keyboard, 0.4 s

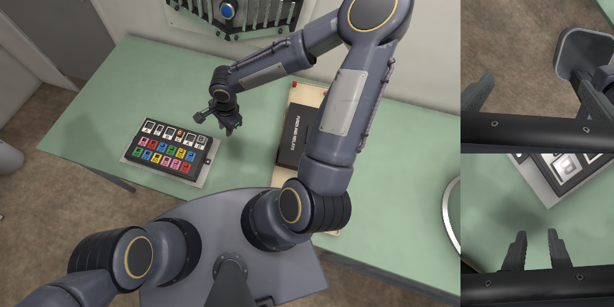R -16 631 372, 0 100 0, -63 0 77, 27. L -496 388 16, 0 100 0, 94 0 35, 110. Base. Head -15 66. Camera 744, 0 91 40, 100 0 0

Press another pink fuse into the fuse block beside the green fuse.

R> d96 f9 w52 e24
